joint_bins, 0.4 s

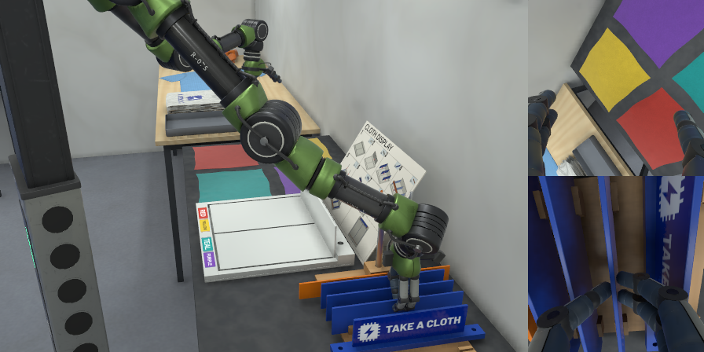R joints 44 35 31 36 -85 57, 498 -527 72, 0 0 -100, -34 -94 0, 4, tips 0 -12 146, 12 9 147, -12 8 147. L joints 19 41 60 0 -110 -1, 714 437 295, 48 16 -87, -82 -27 -50, 126, tips 0 75 145, 12 -74 147, -12 -74 147. Torso joints 837. Base. Camera -207 -1196 795, 44 80 -41, 87 -49 -2

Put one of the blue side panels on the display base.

128 128 129 128 128 128 0 128 149 117 128 111 120 128 117 120 128 128 128 128 128 128 255 128 128 128 128 128 128 128 128 128 128 128 128 128
